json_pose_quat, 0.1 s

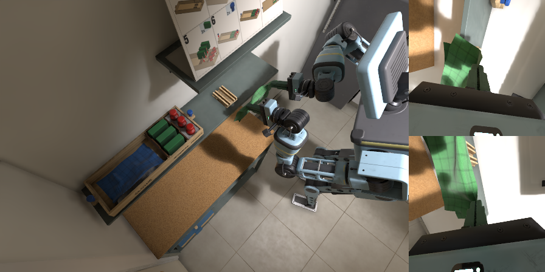R 559 35 1153, 91 -11 -40, 38 -14 91, 2. L 613 190 1153, 89 -22 -41, 39 -12 91, 2. Base. Camera 521 746 1978, 23 -38 -90, -90 -43 -4
{"right": {"position": [0.559, 0.035, 1.153], "rotation": [0.390, 0.652, 0.525, 0.384], "gripper": 0.002}, "left": {"position": [0.613, 0.190, 1.153], "rotation": [0.425, 0.668, 0.507, 0.341], "gripper": 0.002}, "base": [0.000, 0.000, 0.000]}

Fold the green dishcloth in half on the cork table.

{"right": {"position": [0.559, 0.033, 1.201], "rotation": [0.402, 0.643, 0.523, 0.389], "gripper": 0.000}, "left": {"position": [0.613, 0.187, 1.200], "rotation": [0.438, 0.659, 0.501, 0.349], "gripper": 0.000}}
